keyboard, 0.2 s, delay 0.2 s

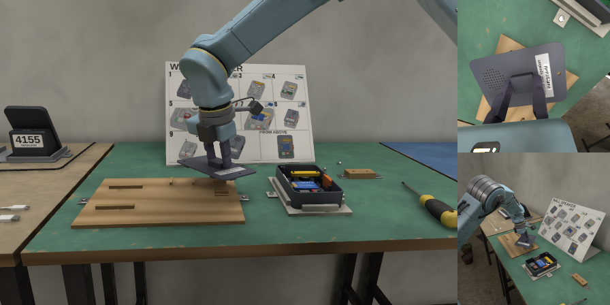R -2 207 575, 18 97 15, 72 -2 -69, 35. Base. Camera 1091, 1 31 95, 100 -3 0

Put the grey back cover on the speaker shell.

> d52 r2 w4 i1 e12 l1 x35
